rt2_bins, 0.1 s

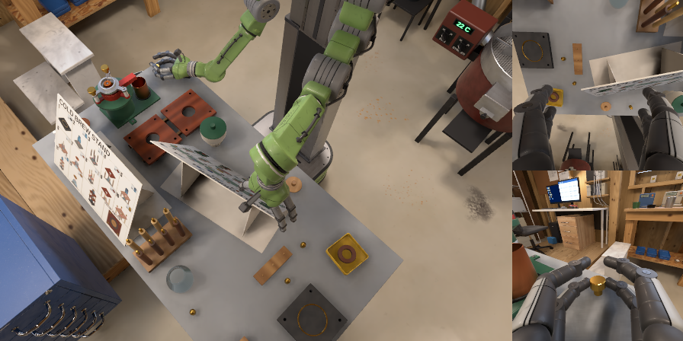R 324 -448 40, 48 -86 -18, -87 -49 0, 17, tips 19 -17 146, 18 17 146, -18 18 147, -18 -18 147. L 502 332 313, 0 0 -100, 0 -100 0, 126, tips 18 74 147, 18 -74 147, -18 -74 147, -18 74 147. Base. Camera 764 528 1188, -32 -29 -90, -71 70 3

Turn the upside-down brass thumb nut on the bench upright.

0 128 128 128 128 128 128 219 128 128 128 128 128 128 128 128 128 128 128 128 128 128 128 128 128 128 0 128 128 128 128 128 128 128 128 128 128 128 128 128 128 128
